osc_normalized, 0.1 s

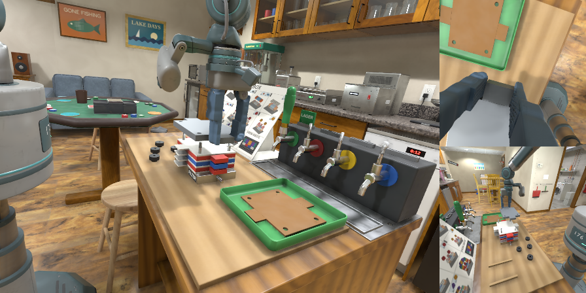R 486 -433 163, 0 -1 -100, -100 6 0, 39. Camera 228 -828 295, 53 79 -30, 84 -53 10

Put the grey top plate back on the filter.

[0.074, 0.117, -0.016, 0.000, 0.000, 0.000, 0.35]
